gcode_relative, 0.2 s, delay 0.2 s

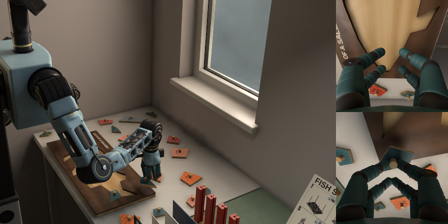R 427 -238 898, 1 -1 -100, 22 98 0, 7, tips 19 -9 131, 19 14 131, -19 6 130, -19 -6 130. L 288 219 904, 0 0 -100, -100 0 0, 23, tips 19 20 131, 19 -20 131, -19 -20 131, -19 19 131. Base. Camera -289 -1410 1872, 50 74 -44, 84 -54 3

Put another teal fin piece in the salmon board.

T1 G91 G1 X-17.5 Y7.6 Z-2.1 A-0.1 B0.1 C6.2 S0.0
T2 G91 G1 X0.0 Y0.0 Z0.0 A0.0 B0.0 C0.0 S23.5
